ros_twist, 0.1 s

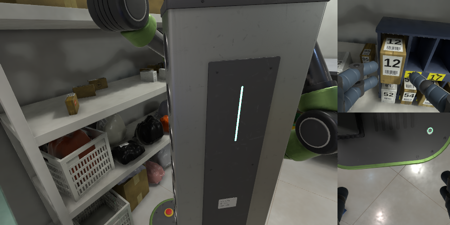R 32 -219 445, 0 0 -100, 100 0 0, 126, tips 0 -75 146, 12 74 147, -12 74 147. L 794 -90 1024, 65 68 -34, 72 -69 0, 44, tips 0 31 145, 12 -31 147, -12 -30 147. Base. Camera -450 153 1114, 91 -8 -41, -11 -99 -6

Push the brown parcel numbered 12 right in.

right_twist: {linear: {x: 0.000, y: 0.000, z: 0.000}, angular: {x: 0.00, y: 0.00, z: 0.00}}
right_gripper: {position: 0.126}
right_thumb: {thumb_x: 0.000, thumb_y: 0.000, thumb_z: 0.000}
right_index: {index_x: 0.000, index_y: 0.000, index_z: 0.000}
right_middle: {middle_x: 0.000, middle_y: 0.000, middle_z: 0.000}
left_twist: {linear: {x: 0.053, y: -0.030, z: -0.020}, angular: {x: 0.01, y: 0.01, z: -0.04}}
left_gripper: {position: 0.044}
left_thumb: {thumb_x: 0.000, thumb_y: 0.000, thumb_z: 0.000}
left_index: {index_x: 0.000, index_y: 0.000, index_z: 0.000}
left_middle: {middle_x: 0.000, middle_y: 0.000, middle_z: 0.000}
cmd_vel: {linear: {x: 0.000, y: 0.000}, angular: {z: 0.00}}
